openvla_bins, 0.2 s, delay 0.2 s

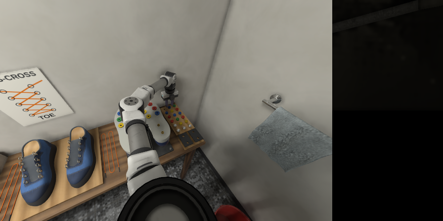R 24 -44 883, 0 70 71, 90 -30 30, 33. Base. Camera 636, 0 -70 -72

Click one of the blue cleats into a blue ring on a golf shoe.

128 133 132 128 128 128 77 128 128 128
